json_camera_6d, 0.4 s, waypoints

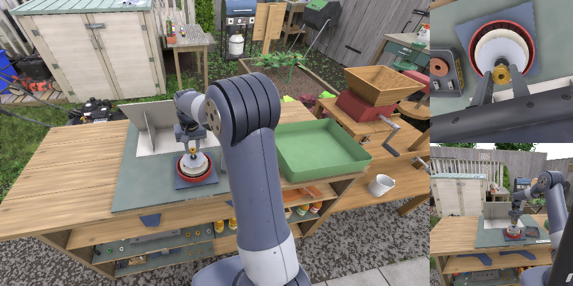R -88 27 751, 0 71 70, -98 15 -15, 29. Base. Camera 690, 0 -72 -70
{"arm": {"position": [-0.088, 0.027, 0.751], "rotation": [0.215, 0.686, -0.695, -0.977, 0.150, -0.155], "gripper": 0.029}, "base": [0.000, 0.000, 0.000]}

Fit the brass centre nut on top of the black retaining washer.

{"arm": {"position": [-0.088, 0.034, 0.758], "rotation": [0.215, 0.686, -0.695, -0.977, 0.150, -0.154], "gripper": 0.000}, "base": [0.000, 0.000, 0.000]}
